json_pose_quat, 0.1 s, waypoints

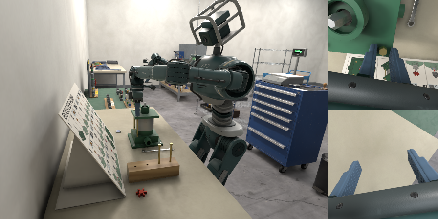R 316 -516 254, 35 -35 -87, -71 -71 0, 79. L 455 1 184, -1 0 -100, 12 99 0, 22. Base. Camera 638 1021 523, -29 -91 -29, -95 29 4
{"right": {"position": [0.316, -0.516, 0.254], "rotation": [0.100, 0.893, -0.369, 0.239], "gripper": 0.079}, "left": {"position": [0.455, 0.001, 0.184], "rotation": [0.003, -0.059, -0.998, 0.000], "gripper": 0.022}, "base": [0.000, 0.000, 0.000]}

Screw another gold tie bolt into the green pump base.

{"right": {"position": [0.317, -0.515, 0.254], "rotation": [0.099, 0.894, -0.366, 0.241]}, "left": {"position": [0.455, 0.001, 0.183], "rotation": [0.002, 0.169, -0.986, -0.002]}, "base": [0.000, -0.001, 0.000]}
